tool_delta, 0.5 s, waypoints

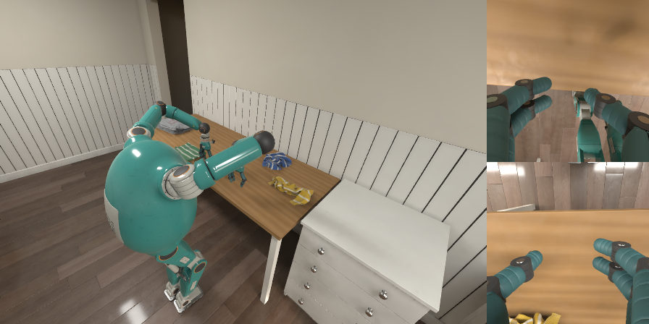R -3 734 966, 1 100 0, -73 1 69, 57, tips 0 -37 145, 12 36 147, -12 36 147. L -223 741 1218, 1 100 0, 73 -1 -68, 36, tips 0 27 145, 12 -26 146, -12 -26 147. Base. Camera 1666, 2 52 85, 100 -5 0

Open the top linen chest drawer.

R500500500499500500499t500500500i500500500m500500500 L501501500500500500501t500499500i500500500m500499500 B485412503
